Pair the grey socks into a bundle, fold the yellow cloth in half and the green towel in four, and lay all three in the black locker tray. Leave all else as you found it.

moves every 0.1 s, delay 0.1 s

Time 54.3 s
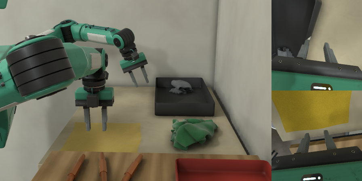C516 R466599482500600500600500494039e454529391 L502595592533594507406533493040e415541651

L463507447498505512500e519496482
L463507446498505511500e520496480
L462508446498505511500e522496477
L462509447498505512500e523499476
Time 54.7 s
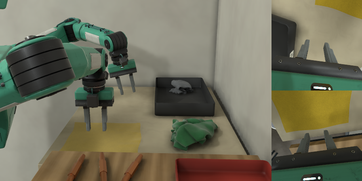C516 R466599482500600500600500494039e454530391 L487598570518598503402518499040e421538645

R499502500 L463512449498505512500e524502475
R499515500 L467523454498505510500e525509474
R498529500 L472535461499504508500
R498539500 L482540475499502505500
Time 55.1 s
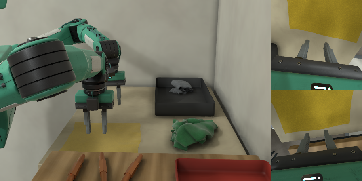C516 R466603482500600500600500494039e454530391 L473606550503600501400503505040e431538634

R498540500 L490537488
R498532500 L496529496
R498522500e507508506 L498520499
R499514501e505503505 L499512500
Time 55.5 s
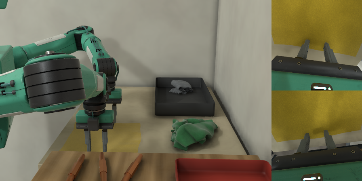C516 R466618482500600500600500493039e459537393 L469620545500600500400500507040e436546630

R499509500 L499508501
L499504501
R499502500
hold
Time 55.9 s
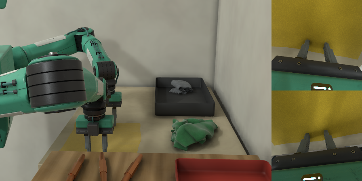C516 R466621482500600500600500493039e460538394 L469622545500600500400500507039e437548630

hold
R499502499500500500490 L499503502500500500490
R499501499500500500490 L499503503500500500490
R499501498500500500490 L500503503500500499490
R499501498499500499490 L500503504500500499490
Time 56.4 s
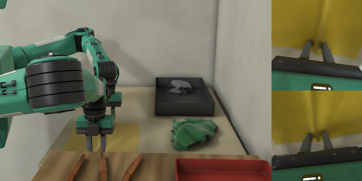C516 R466621481500600501600500493029e460538393 L469622545500600500400500507030e437548630

R499501497499500499490 L500503504500500500490
R499501497499500500491 L500502504500500500490e499498501
R500498498500500500495 L500500504500500500495
R500493499500500500495 L500495503501500499495
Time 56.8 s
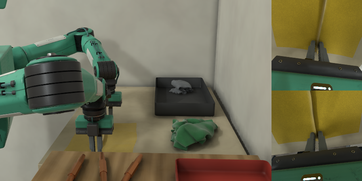C516 R466621481500600500600500494010e459538393 L469622545500600500400500507010e436548631

R501481501 L501482503
R502468503 L502468504
R503453505e492480502 L503452507500500500500
R505442507e490474504 L504441508
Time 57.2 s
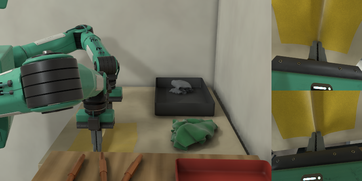C516 R467614481500600501600500494002e457536392 L470616547500600500400500507002e435544631

R506437508499500500500 L506436509
R508438510499500499500 L508437511500500499500e487473501
R515442516499500495500 L514441517500500495500e484474504
R522448523499501490500 L522447524500500490500e483481509
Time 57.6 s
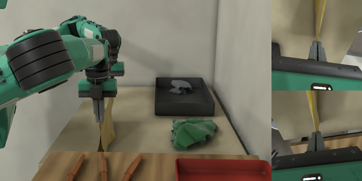C516 R470589484501600501600499494002e453526393 L473591550501600500400501507002e430533633

R531460532499501487500 L532460532500500487500e484491513
R539473539499500486500 L539473539500500486500e485499516
R544486543499500486500 L544486543500501486500e487506517
R546494544499500486500 L546493544500501486500e490510516
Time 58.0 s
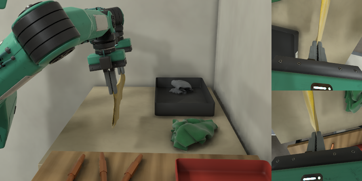C516 R482572496517599500598483493002e455514406 L486573562517599499402517507002e423528638

R546498544499500486500 L547496545500500486500e492513515
R546498544499500485500 L547497545499500486500e493514514
R547498544499500485500 L547497544499500486500e495515512
R547498544500500485500 L546497544500500485500e497515510
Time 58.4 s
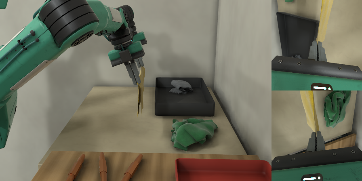C516 R501570514535594498593465493002e462510426 L506571580535594497407535507002e419532644

R547499544500501485500 L546497544500500485500e499515508
R546499544500500485500 L547497544500500485500e501516506
R546499544499500485500 L547497543500500486500e504516503
R547499543499500485500 L547497543500500486500e506517501
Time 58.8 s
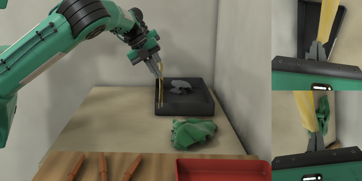C516 R521569533553585497585447493002e467509446 L525570599553585496415553507002e417538648

R547499544500500485500 L547498543499500485500e509518499
R547500543500500486500 L548499543499500485500e512519496
R547504542499500486500 L549503542500500486500e516519491
R548509540499500487500 L549507539500500487500
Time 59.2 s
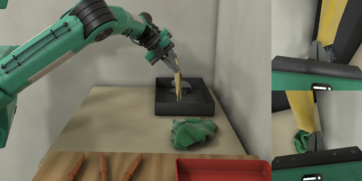C516 R541569551568573495573432493002e469514468 L545570617568573495427568506002e420545648

R548518537500500491500 L548516535500500491500
R546524532 L546523531
R536525523500499498500 L537524522
R524520513 L524519512
